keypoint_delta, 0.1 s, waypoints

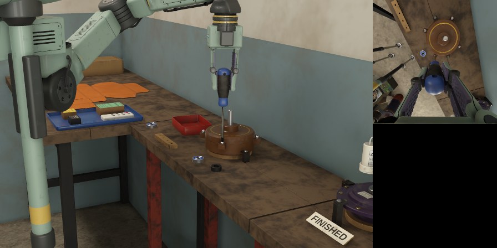R 97 265 1275, -1 100 -3, 100 1 6, 31. Base. Camera 1282, 0 28 96, 100 0 0

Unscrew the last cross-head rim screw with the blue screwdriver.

R500502500509500499490500501 B500500500
